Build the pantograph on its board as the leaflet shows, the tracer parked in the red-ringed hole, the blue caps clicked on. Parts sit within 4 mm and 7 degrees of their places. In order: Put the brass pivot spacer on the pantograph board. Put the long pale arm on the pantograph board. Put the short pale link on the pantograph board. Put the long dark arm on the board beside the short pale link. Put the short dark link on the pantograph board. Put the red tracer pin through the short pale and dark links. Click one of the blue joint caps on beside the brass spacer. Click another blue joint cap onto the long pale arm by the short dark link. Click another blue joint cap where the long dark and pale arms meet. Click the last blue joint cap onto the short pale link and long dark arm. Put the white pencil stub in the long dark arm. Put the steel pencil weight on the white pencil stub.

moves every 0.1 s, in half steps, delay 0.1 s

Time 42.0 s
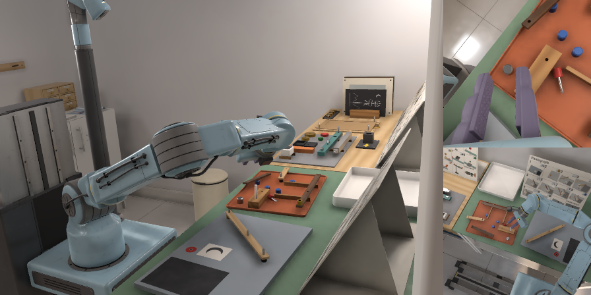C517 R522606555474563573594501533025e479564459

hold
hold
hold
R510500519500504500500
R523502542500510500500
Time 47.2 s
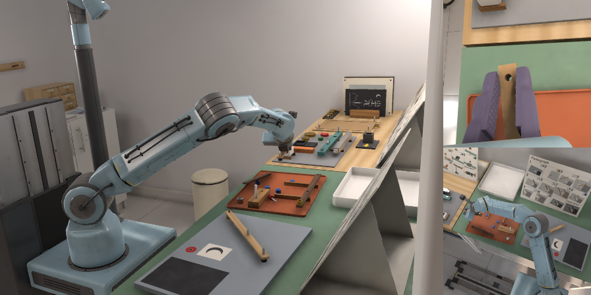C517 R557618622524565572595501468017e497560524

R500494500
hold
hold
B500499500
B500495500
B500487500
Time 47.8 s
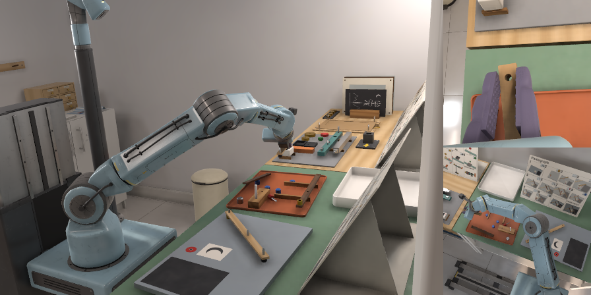C517 R557616622524565572595501468017e496559524

R500498498 B499477500
B499467500
B500458501
B500451501
B500446501
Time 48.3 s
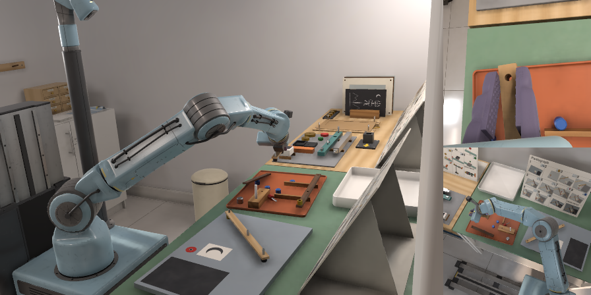C517 R551616610524565572595501468017e489559512

B500441500
B499437500
B499434501
B500434501
B500435501
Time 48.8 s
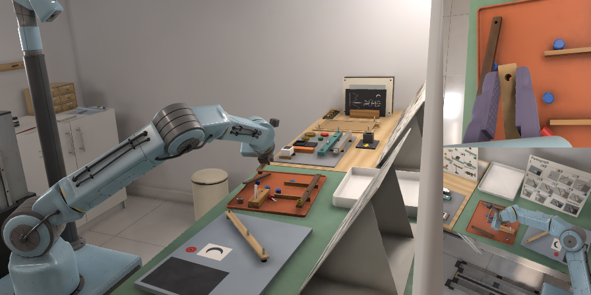C517 R535616581523565572595501468017e474559483

B499436501
B499438501
B499443501
B499450500
B500456500
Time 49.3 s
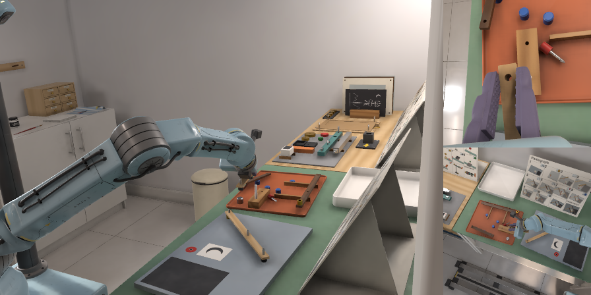C517 R519616551523565572595501468017e459559453

B500464500
B499473501
B500482501
B500491500
hold
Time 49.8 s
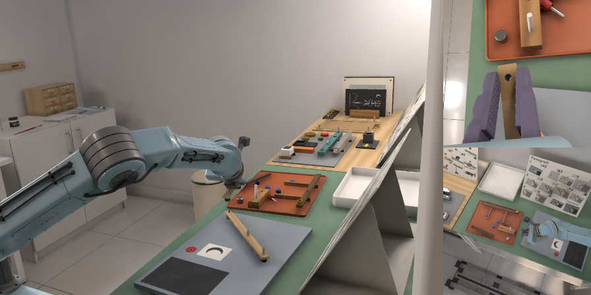C517 R511616536523565572595501469017e450559437

hold
hold
hold
R484498482500494500500
R465498460500486500500
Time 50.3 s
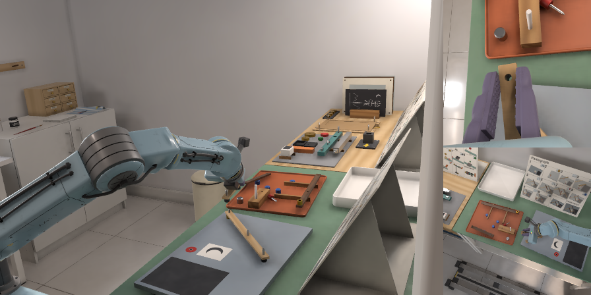C517 R511616535523565572595501469017e450559437

R449500435502480500500
R437506424502474500500
R430512415502468500500
R426516416502464502500e500528389
R426520416502464502500e498536394
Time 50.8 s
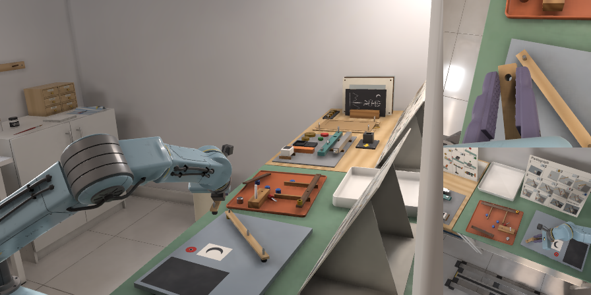C517 R497617518509564576599501488017e449558415

R428522415502466502500e491534402
R429526417500466502500e488536411
R431530419500468502500
R440530430502474502500
R453526443502480502500
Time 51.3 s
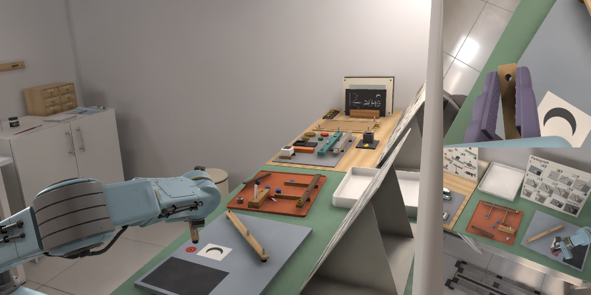C517 R477623496485563576598501519017e447567389

R470520461500486502500
R481512478
R489508491498496500500
R495504494
hold
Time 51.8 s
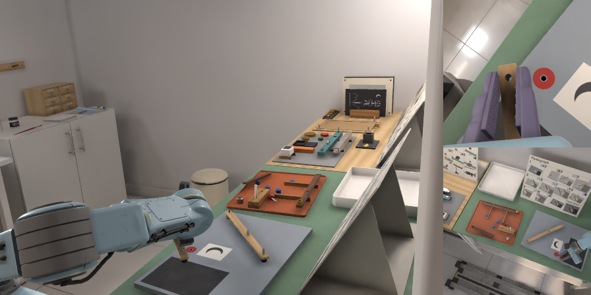C517 R469627487476562574596502529017e444570381

hold
hold
R517508506502500500500
R533518510502500498500
R540524514502500498500
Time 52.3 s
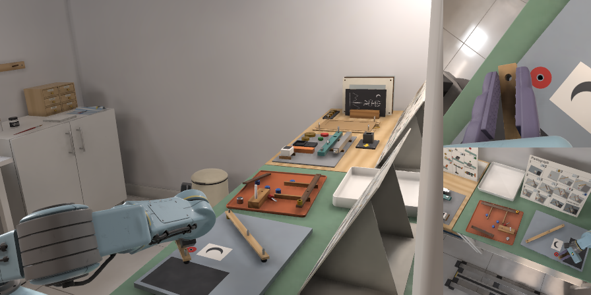C517 R472629487476562575596502530017e445571381

R534522512
R523520508e513524507
R508514503
R502510500
hold
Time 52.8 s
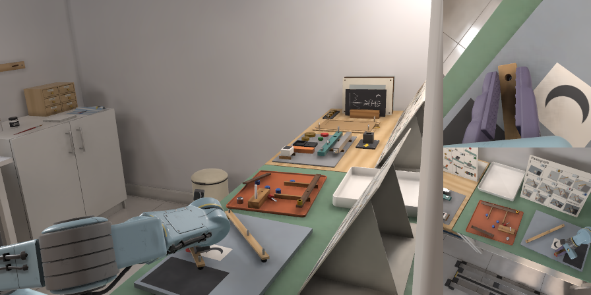C517 R478634489476562575596501530017e449578384

R500502500
hold
hold
R498500498500502498500
R498502498
hold
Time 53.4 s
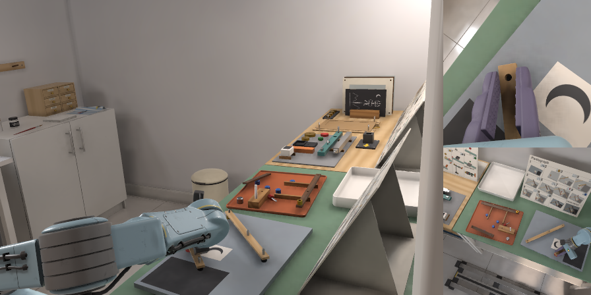C517 R478635489478562575596500529017e449578384

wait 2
R500502502
R500502502498500502500
hold
R500500500500500500500
hold
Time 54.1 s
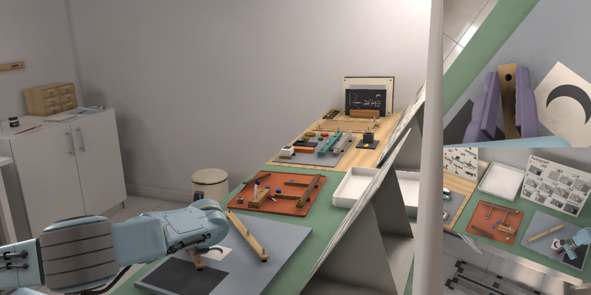C517 R478635489477562575596501529017e449578385

hold
R500500500500500500510
R500500500500500500508
hold
hold
hold
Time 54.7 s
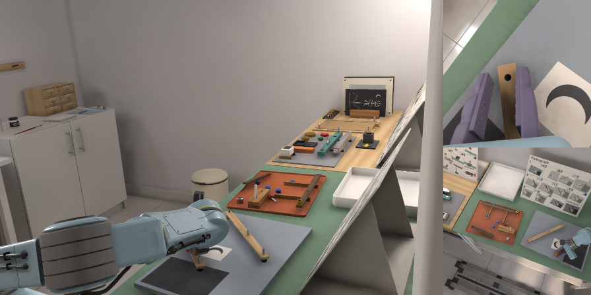C517 R478635489477562575596500529025e449578385

hold
R504482496
R505464491
R505448491
R503442494
R502450498e488476497
